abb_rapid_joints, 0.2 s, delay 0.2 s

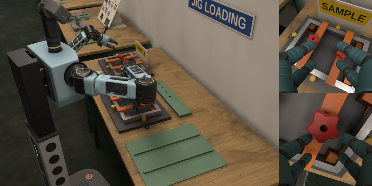R joints 89 59 -100 133 -99 82 -26, 349 -176 81, 1 0 -100, 18 -98 0, 44, tips 19 -28 131, 19 32 132, -19 30 132, -19 -32 132. L joints 20 42 -6 124 -154 88 -57, 553 329 207, 75 13 -64, 17 -99 0, 31, tips 19 24 131, 19 -24 131, -19 -24 131, -19 27 131. Torso joints 723. Base. Camera -355 -1257 966, 48 69 -54, 80 -59 -4
T_ROB_R: MoveAbsJ [88.8,59.3,-100.0,132.5,-98.7,81.9,-26.2], vmax, fine, tool0;
T_ROB_R: g_MoveTo 44.1;
T_ROB_R: Set_thumb [19.0,-28.0,131.2];
T_ROB_R: Set_index [18.6,32.4,132.1];
T_ROB_R: Set_middle [-18.6,29.8,131.6];
T_ROB_R: Set_ring [-18.6,-32.1,132.1];
T_ROB_L: MoveAbsJ [20.0,42.3,-5.6,124.1,-154.3,88.0,-57.2], vmax, fine, tool0;
T_ROB_L: g_MoveTo 31.0;
T_ROB_L: Set_thumb [18.6,23.7,131.3];
T_ROB_L: Set_index [18.6,-23.5,131.1];
T_ROB_L: Set_middle [-18.6,-23.5,131.3];
T_ROB_L: Set_ring [-18.6,27.0,131.1];
Set_torso [723.0];
Set_base [0.0,0.0,0.0];

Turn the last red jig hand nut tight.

T_ROB_R: MoveAbsJ [88.2,50.6,-97.8,115.5,-95.3,82.1,-34.7], vmax, fine, tool0;
T_ROB_R: g_MoveTo 43.1;
T_ROB_R: Set_thumb [18.5,-26.3,130.7];
T_ROB_R: Set_index [18.6,32.4,132.2];
T_ROB_R: Set_middle [-18.6,29.0,131.3];
T_ROB_R: Set_ring [-18.6,-32.2,132.2];
T_ROB_L: MoveAbsJ [20.3,42.2,-5.9,123.8,-154.4,88.0,-57.2], vmax, fine, tool0;
T_ROB_L: g_MoveTo 31.2;
T_ROB_L: Set_index [18.6,-24.1,131.3];
T_ROB_L: Set_ring [-18.6,27.1,131.9];
Set_base [-0.1,0.0,0.0];
